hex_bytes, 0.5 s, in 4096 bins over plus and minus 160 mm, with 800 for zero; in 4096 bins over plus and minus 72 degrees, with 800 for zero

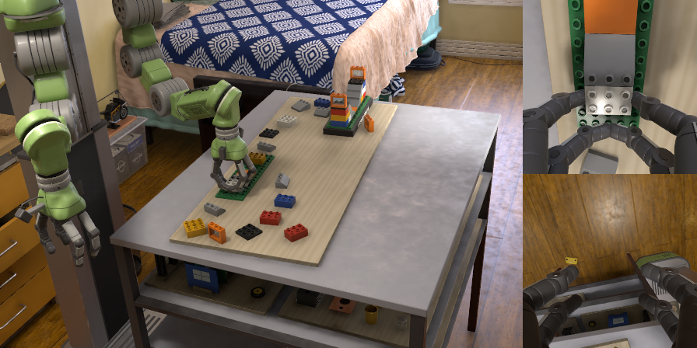R -429 742 1093, 0 100 0, -81 0 59, 66, tips 18 -41 146, 18 41 146, -18 41 146, -18 -41 146. L -140 887 1562, 0 100 0, 94 0 -35, 40, tips 18 26 145, 18 -30 146, -18 -5 139, -18 5 139. Base. Camera 923, -3 48 88, 100 7 0

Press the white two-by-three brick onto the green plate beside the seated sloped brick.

7FF8067FD8008008007948008008008008008008008008008008008007FA8027FB8077FF7FFCCE8008DB8918006D78FF80076987480088D878800800800
